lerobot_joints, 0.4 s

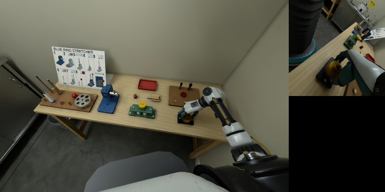R joints 5 39 89 75 -88 -81, 367 -363 850, -1 -1 -100, 16 99 -1, 54, tips 14 12 124, 24 80 126, 7 80 125, -10 41 65, -21 39 59. Torso joints 448. Base. Camera 66 -20 1543, 60 -12 -79, -20 -98 0
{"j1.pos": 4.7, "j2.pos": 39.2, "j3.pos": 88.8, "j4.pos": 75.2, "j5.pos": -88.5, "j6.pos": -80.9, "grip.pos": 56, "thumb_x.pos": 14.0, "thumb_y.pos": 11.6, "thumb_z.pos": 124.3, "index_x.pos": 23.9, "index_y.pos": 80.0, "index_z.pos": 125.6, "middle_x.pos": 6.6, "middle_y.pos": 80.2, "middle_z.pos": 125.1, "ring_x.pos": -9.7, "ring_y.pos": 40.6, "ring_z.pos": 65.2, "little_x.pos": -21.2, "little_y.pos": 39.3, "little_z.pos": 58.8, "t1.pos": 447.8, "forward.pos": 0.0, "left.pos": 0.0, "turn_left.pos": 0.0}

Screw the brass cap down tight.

{"j1.pos": -13.5, "j2.pos": 43.9, "j3.pos": 105.4, "j4.pos": 61.2, "j5.pos": -55.7, "j6.pos": -32.9, "grip.pos": 39, "thumb_x.pos": 16.1, "thumb_y.pos": 26.8, "thumb_z.pos": 122.3, "index_x.pos": 22.6, "index_y.pos": 71.6, "index_z.pos": 124.3, "middle_x.pos": 5.6, "middle_y.pos": 72.2, "middle_z.pos": 123.1, "ring_x.pos": -9.7, "ring_y.pos": 40.6, "ring_z.pos": 60.9, "little_x.pos": -20.3, "little_y.pos": 39.3, "little_z.pos": 55.1, "t1.pos": 447.8, "forward.pos": 0.0, "left.pos": -0.1, "turn_left.pos": 0.0}
